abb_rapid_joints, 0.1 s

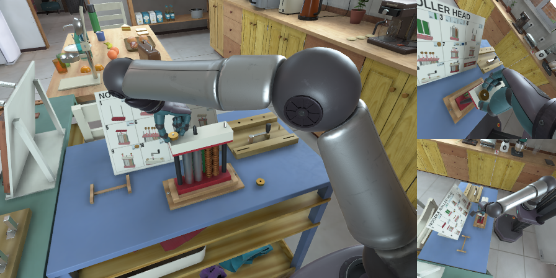R joints -48 36 -11 64 -30 88 102, 535 279 241, -1 0 -100, 50 -87 -1, 33, tips 14 22 124, 24 71 126, 6 69 125, -10 41 57, -22 41 51. Torso joints 606. Base. Camera -16 361 645, 75 -25 -61, -34 -94 -3
MoveAbsJ [-48.2,35.5,-10.6,64.2,-30.0,87.9,102.0], vmax, fine, tool0;
g_MoveTo 32.6;
Set_thumb [14.5,22.5,124.3];
Set_index [23.9,70.6,125.6];
Set_middle [5.7,69.5,125.0];
Set_ring [-9.8,41.0,57.3];
Set_little [-21.9,41.5,51.2];
Set_torso [605.8];
Set_base [0.0,0.0,0.0];

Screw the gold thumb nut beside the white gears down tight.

MoveAbsJ [-44.4,23.9,-5.4,81.3,-35.1,62.3,77.9], vmax, fine, tool0;
g_MoveTo 37.7;
Set_thumb [14.5,20.5,124.3];
Set_index [23.9,72.6,125.6];
Set_middle [6.7,72.5,125.0];
Set_ring [-9.8,40.7,62.4];
Set_little [-21.9,40.5,55.2];
Set_base [0.0,0.1,0.0];
